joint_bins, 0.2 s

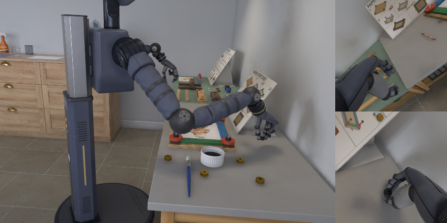R joints 22 45 -3 86 42 -69 4, 583 -466 50, 1 -1 -100, 100 -7 1, 16, tips 15 29 125, 24 60 126, 6 59 125, -9 40 58, -21 40 53. L joints 37 66 -31 111 76 -68 -2, 510 301 152, 0 0 -100, -82 58 0, 34, tips 15 -22 124, 24 -71 125, 7 -71 125, -10 -40 66, -22 -39 60. Torso joints 619. Base. Camera -295 -1254 501, 44 85 -31, 89 -45 4

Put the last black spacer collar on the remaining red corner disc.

117 129 126 159 135 119 129 2 128 129 128 128 128 128 128 128 128 128 129 127 128 129 127 128 128 128 128 128 128 128 92 128 128 128 128 128 128 128 128 128 128 128 128 128 128 128 128 128 128 128
